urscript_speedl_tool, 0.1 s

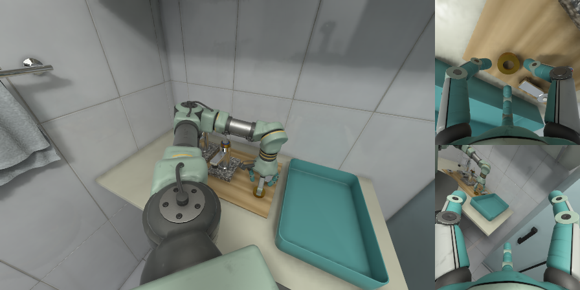R 361 172 -280, 3 7 100, 100 -7 -3, 142, tips 0 -82 147, 71 41 147, -71 41 147. L 177 511 439, 0 100 0, -64 0 77, 64, tips 0 40 147, 35 -20 146, -34 -20 147. Base. Head 72 35. Camera 578, 0 58 81, 100 0 0

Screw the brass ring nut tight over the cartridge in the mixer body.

speedl(in_tool([0.000, 0.000, 0.000, 0.00, 0.00, 0.00]), a=5) # right
rq_move(0) # right
set_thumb([0.000, 0.000, 0.000]) # right
set_index([0.000, 0.000, 0.000]) # right
set_middle([0.000, 0.000, 0.000]) # right
speedl(in_tool([-0.008, 0.004, 0.078, 0.00, 0.00, 0.00]), a=5) # left
rq_move(140) # left
set_thumb([0.000, 0.000, 0.000]) # left
set_index([0.000, 0.000, 0.000]) # left
set_middle([0.000, 0.000, 0.000]) # left
set_base([0.000, 0.000, 0.00])
set_head([0.00, 0.00])
